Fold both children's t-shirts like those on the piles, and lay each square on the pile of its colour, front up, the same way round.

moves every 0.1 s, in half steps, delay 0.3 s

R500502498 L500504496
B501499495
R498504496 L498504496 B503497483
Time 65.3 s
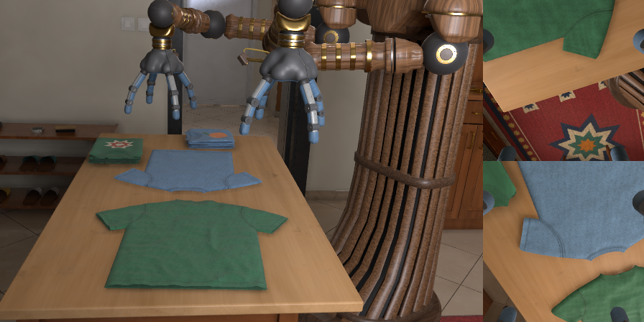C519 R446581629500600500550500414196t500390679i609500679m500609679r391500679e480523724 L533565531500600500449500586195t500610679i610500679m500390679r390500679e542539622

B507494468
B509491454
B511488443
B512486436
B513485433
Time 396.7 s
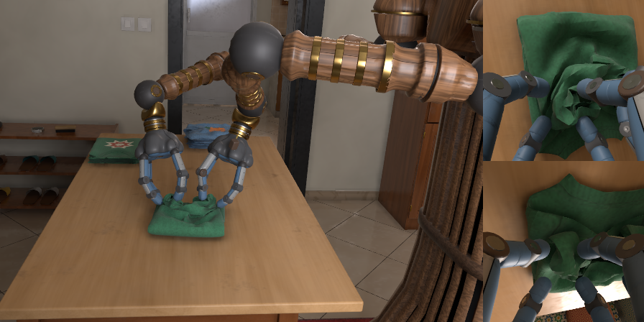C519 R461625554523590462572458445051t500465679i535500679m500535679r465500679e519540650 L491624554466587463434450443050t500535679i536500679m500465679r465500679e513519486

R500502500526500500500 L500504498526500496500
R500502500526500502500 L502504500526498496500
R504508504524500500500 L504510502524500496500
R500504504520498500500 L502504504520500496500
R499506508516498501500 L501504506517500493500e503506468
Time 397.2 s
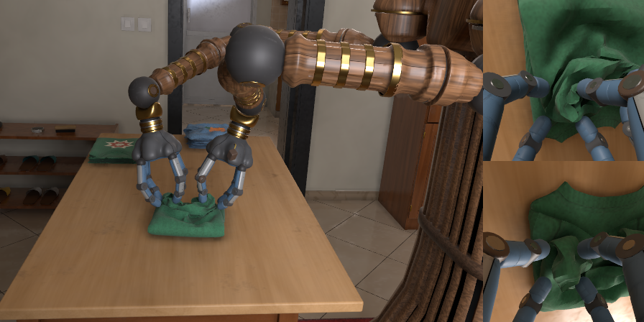C519 R460625554523596486572474435051t500465679i535500679m500535679r465500679e511528638 L491625554469594486434468432050t500535679i536500679m500465679r465500679e512520468

R499504510514500503500 L505506510515500493500
R499504516512500503500 L505504516510500495500
R496504518510500503500 L506504521509500495500
R496504522508500505500e498490496 L506504523509500495500
R496504524508500505500e500484498 L506504523509502495500
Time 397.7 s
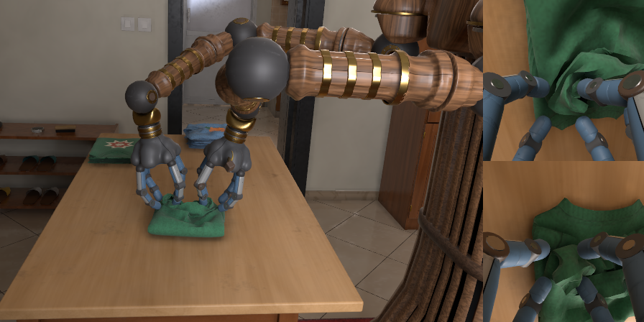C519 R460627557522598504572487432051t500465679i535500679m500535679r465500679e508524630 L492626557474597503433484428050t500535679i536500679m500465679r465500679e513524457

R496504524506500505500 L508504523507502495500
R496504522506498505500 L508504523507500495500
R496502524504498504500 L508504525504500496500
R494502524504500504500 L510504525502500496500
R494502528 L510504527502500496500
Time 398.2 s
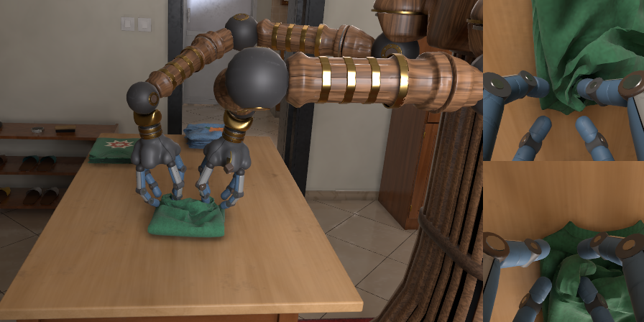C519 R458628563518598511573494431051t500465679i535500679m500535679r465500679e508522630 L493627564479597510432493427050t500535679i536500679m500465679r465500679e513528458

R494502528502500504500 L510504527504502496500
R494502528504500504500e502492504 L510504527505502494500
R494502526504500504500e503492506 L510502527
R494502524502498504500e503492506 L510502523502500496500
R494502522502498504500e503494506 L510502521502500496500
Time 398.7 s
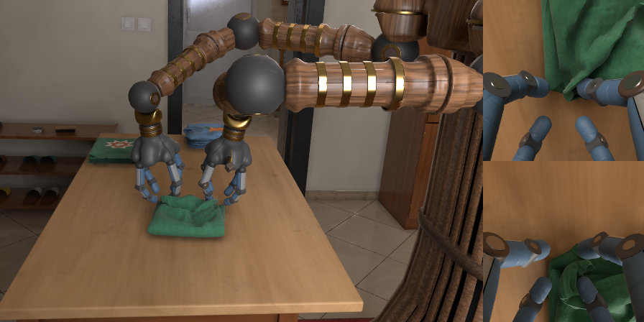C519 R455628571515598513573499432051t500465679i535500679m500535679r465500679e510521634 L495628572484598513431499428050t500535679i536500679m500465679r465500679e512532462

R495500514502500504500 L509502515500500496500
R495500508 L507500507500502496500
R498496504500500504500 L508496501500502496500
R498488500498500504500 L506490499498500498500i499500500
R500478498494498503500 L504480498494500497500
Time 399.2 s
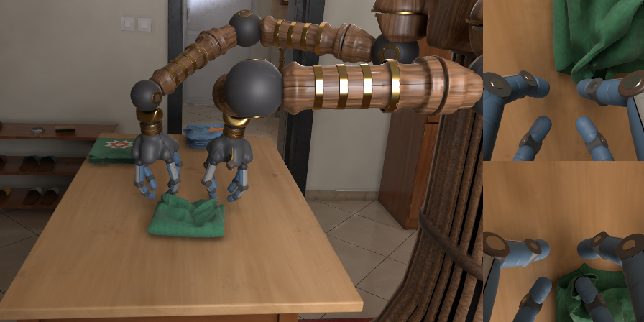C519 R453629577511598515573502432051t500465679i535500679m500535679r465500679e511519637 L497629578488598515431503428050t500535679i536500679m500465679r465500679e512534467

R500472498492498503500t500501500i499500500m500499500r501500500 L504472500492500495500m500501500e498470518
R498466498490500505500e512486521 L506466499488500497500t500497499i495500498m500505498r505500498e498466524
R500460496488500503500e514482523 L504460496486500497500t500498500i498500500m500502500r502500500e500468524
R501454494486500503500t500502500i499500500m500499500r501500500e516482526 L503454494486500497500t500497499i495500498m500504498r504500498e500466524
R503460492486500503500i499500500e516488524 L505458490486500497500t500494498i491500497m500509497r509500497e500466524
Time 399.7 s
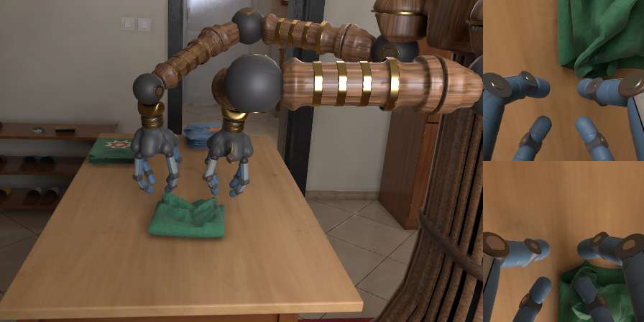C519 R452624578508599512574502433051t500465679i535500679m500535679r465500679e513517641 L499625579492599512431503428050t500535679i535500679m500465679r465500679e512531470

R501474494 L503474494t500500501i501500501m500499501r499500501e501478514
L500492496496500500500t500502501i504500502e501494508
R502502496498500500500
R502502498 L502502498
Lm500499500
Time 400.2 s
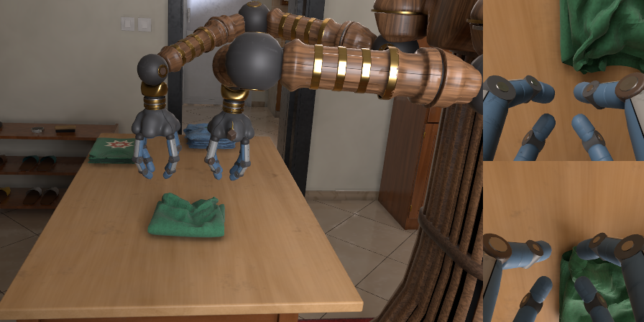C519 R451614576505600501574497433047t500467679i534500679m500534679r466500679e517512647 L499614577494600501431496428038t500530677i527500677m500472677r472500676e512523475

hold
L503502494
L500500478
L498496458
L495494443500500498500
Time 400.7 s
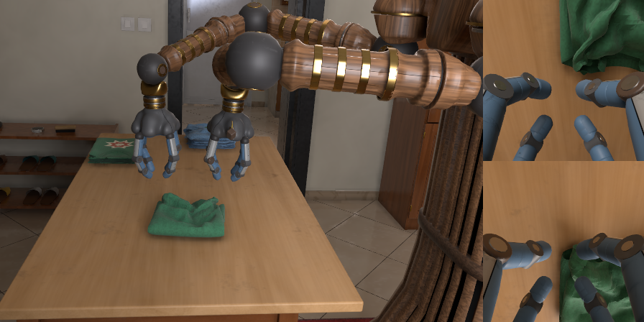C519 R451614576505600500574496433047t500467679i534500679m500534679r466500679e518513648 L499614577495600500431496428046t500533679i533500679m500467679r467500679e512523476

L496496437e501490442
L496498435500500498500e503486440
L494498433e506488438
L494500431500500498500e508494436
L494502433e508496438
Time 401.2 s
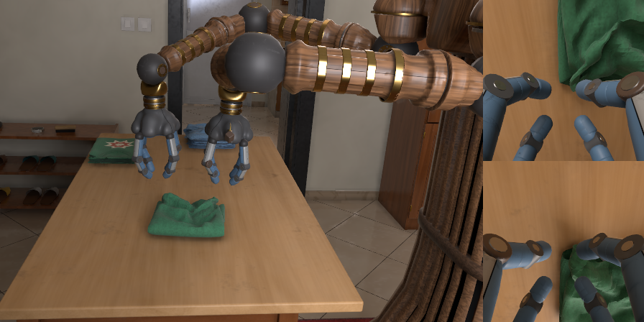C519 R451614576505600500574496433047t500467679i534500679m500534679r466500679e517513648 L498613566495600500431497428046t500533679i533500679m500467679r467500679e512522464

L494506435e509500447
L494508437498500498500e511498449
L495512441e510506455
L493510447500500498500e512498455
L494518453
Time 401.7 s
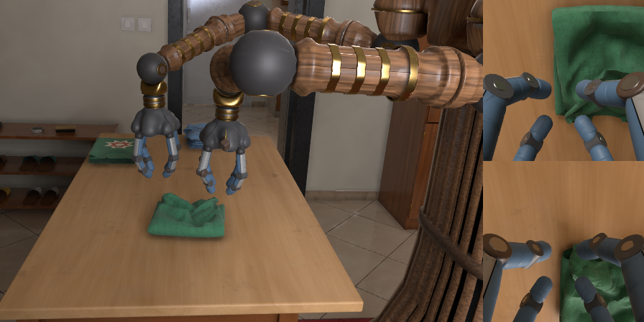C519 R451614576505600500574496433047t500467679i534500679m500534679r466500679e517513648 L496613548496600501430498428046t500533679i533500679m500467679r467500679e514520447

L496520459500498498500
L495518465500498498500
L497522470498500498500
L498524478
L499526484
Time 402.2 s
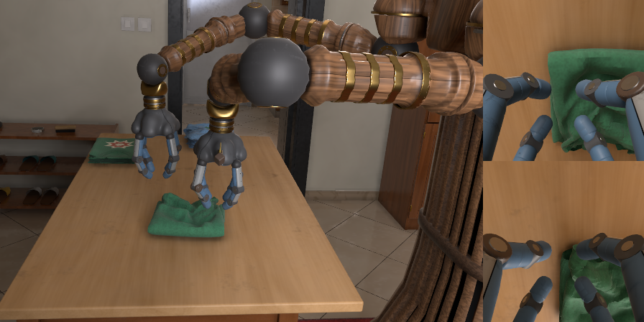C519 R451614576505600500574496433047t500467679i534500679m500534679r466500679e518514648 L494617534498600501431499428046t500533679i533500679m500467679r467500679e518522435

L499526488
L499524490500500500500
L501522494e500504498
L502518496
L502510498
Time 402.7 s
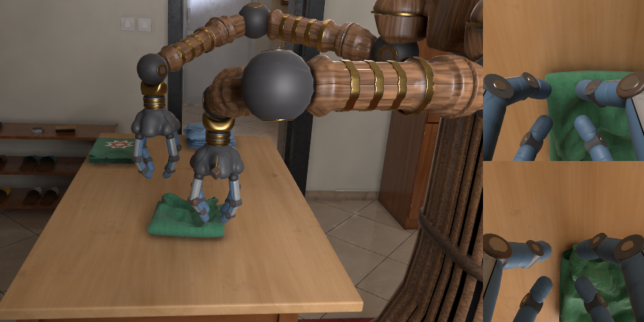C519 R451614576505600500574496433047t500467679i534500679m500534679r466500679e518514648 L493623528500600500431500428046t500533679i533500679m500467679r467500679e519526431

hold
hold
hold
hold
L502502498
hold
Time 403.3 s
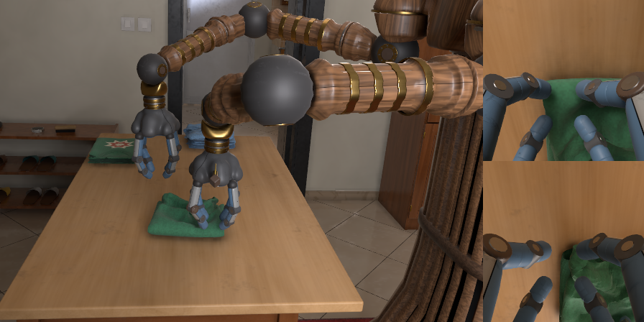C519 R451614576505600500574496433047t500467679i534500679m500534679r466500679e517513648 L493627527500600500431500428046t500533679i533500679m500467679r467500679e519527431

L502504496
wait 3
R506500497t500506500i494500500m500494500r506500500 L502504500i501500500m500499500
R510500495t500512500i489500500m500488500r512500500 L504508498
R513500493t500513500i488500500m500487500r513500500 L504512498
R515500493t500506499i489500499m500492499r508500499 L504512498
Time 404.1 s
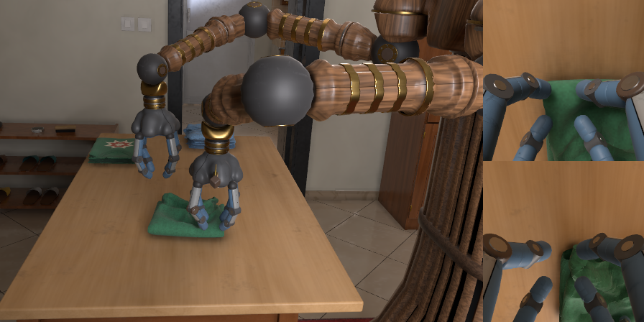C519 R451614576505600500574496433047t500467679i534500679m500534679r466500679e517513648 L493627527500600500431500428046t500533679i533500679m500467679r467500679e519528431

R515500493t500505499i494500499m500493499r507500499 L502512498
R510500495m500496498r504500498 L502510498
R506502497t500507497i493500496m500490495r510500495
Rt500501499i497500499m500497499r503500499
R504500498t500504498i492500496m500492497r508500497
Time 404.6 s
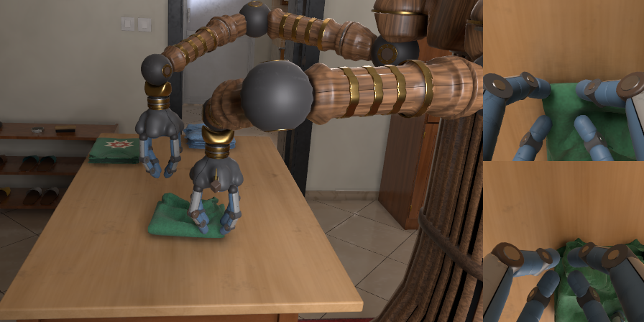C519 R454614575505600500574496433019t500481679i520500679m500520679r480500679e518513649 L493630527500600500431500428047t500533679i534500679m500466679r467500679e519530431

Rt500497501i503500501m500504502r496500502
R502500498t500502499i497500498m500497498r503500498
Rt500497502i504500503m500505503r495500503
Rt500501500i499500500m500498500r501500500 L502504498
Rt500504498i494500497m500494497r506500497
Rt500498501i502500501m500502501r498500501 L502504498
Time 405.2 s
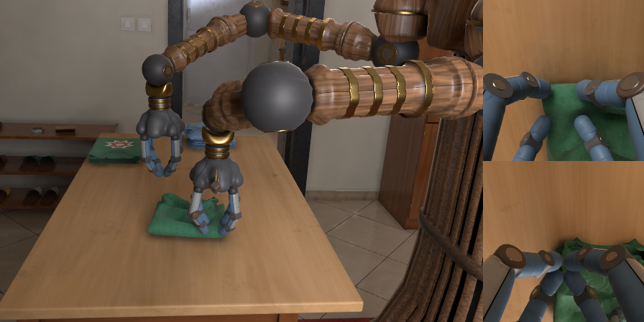C519 R455614575505600500574496433011t500484677i515500676m500514676r486500676e518513649 L493630527500600500431500428047t500533679i534500679m500466679r467500679e519530431

Rt500497502i504500503 L502504498
L502504498
L502504498
L502504498
L502504498
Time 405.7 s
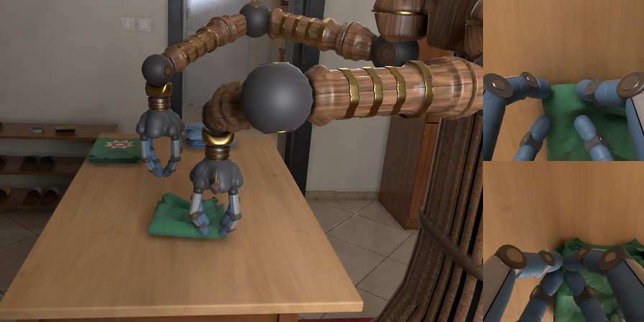C519 R455614575505600500574496433012t500483678i516500677m500515678r485500677e518513649 L494631527500600500431500428047t500533679i534500679m500466679r467500679e519530431

L502506498
Lt500499500i498500500m500501500r501500500
L502504500t500497499i495500498m500505498r505500498
Lt500493497i489500495m500511495r511500495
L500504500t500490495i484500493m500515493r516500493
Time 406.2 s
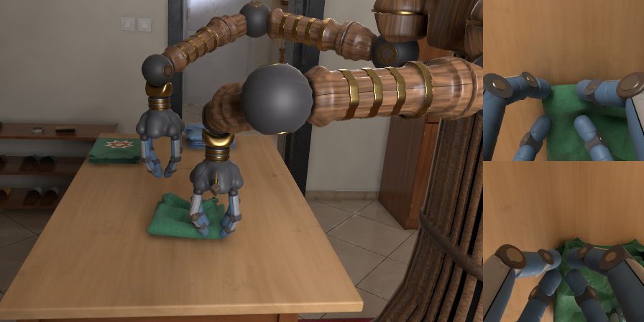C519 R455614575505600500574496433015t500482679i518500679m500517678r483500678e518513649 L494632527500600500431500428047t500533679i534500679m500466679r467500679e519531431

L500504498t500493496i489500495m500511495r511500495
L502504498t500497499i495500498m500505498r505500498
Lt500501501i501500501m500500501r499500501
L502504498t500502502i503500502m500497502r497500502
Lt500502502i504500503m500496503r496500503
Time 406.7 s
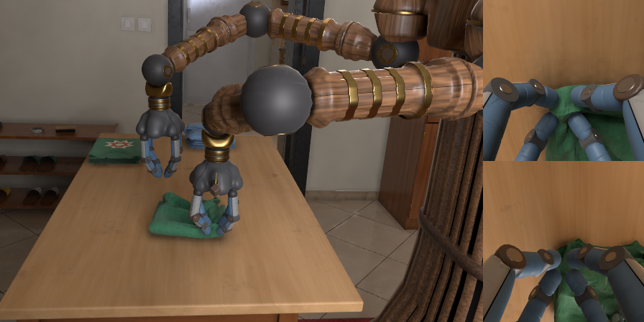C519 R455614575505600500574496433015t500482679i518500679m500517678r483500678e518513649 L493632528500600500431500428027t500525675i522500674m500478674r479500674e519531431

L502504498t500503502i505500503m500495503r495500503
Lr495500503
L502504498t500502501m500496502
Lt500502501i503500501r495500502
L502506498m500496502r495500502
hold
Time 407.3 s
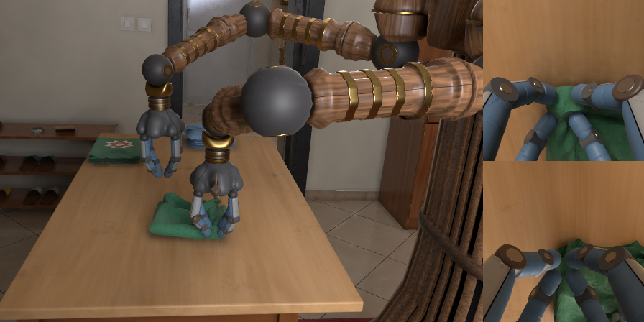C519 R455614575505600500574496433015t500482679i518500679m500517678r483500678e518513649 L494633527500600500431500428032t500527677i525500677m500475676r477500676e519532431

Lt500501501i502500501r495500503
Li501500501r496500503
L500506500t500498499i497500499m500501500r499500501
Lt500497499i496500499m500502500r500500501
L502506502t500493497i491500496m500507497r504500498
Lt500490495i486500493m500513494r510500495
L500506500t500484492i478500487m500521488r519500489
Lt500486493i480499489m500519489r518500490
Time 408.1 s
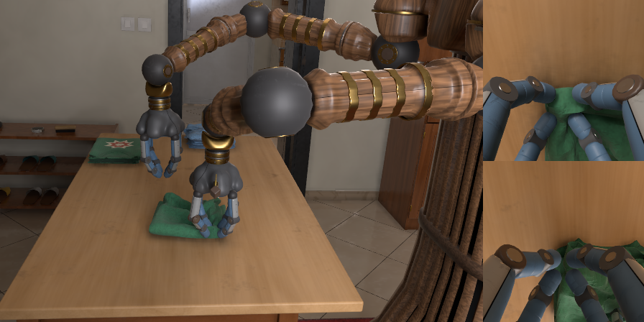C519 R455614575505600500574496433015t500482679i518500679m500517678r483500678e518513649 L493633527500600500431500428031t500527677i526500677m500476676r478500675e519532431

L502504500i487499493m500514492
Lt500494497i490499495m499511494r511500495
L502506498t500495498i492499496m499509495r509500496
Lt500496499i494499498m499507497r507500498
Lt500497499i495499498m499505498r505499498
